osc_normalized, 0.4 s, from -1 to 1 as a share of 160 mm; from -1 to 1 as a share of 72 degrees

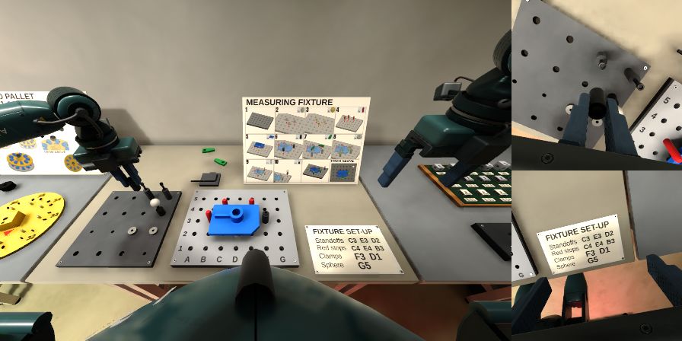R 332 -306 242, 0 0 -100, 0 -100 0, 110. L 429 341 134, 1 0 -100, 27 -96 0, 18. Base. Head 0 44. Camera 111 0 479, 72 0 -69, 0 -100 0

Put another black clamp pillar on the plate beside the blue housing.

[0.000, 0.000, 0.000, 0.000, 0.000, 0.000, -1.00, -0.254, -0.532, 0.008, -0.001, 0.000, -0.072, 1.00, 0.000, 0.000, 0.000, 0.000, 0.000]
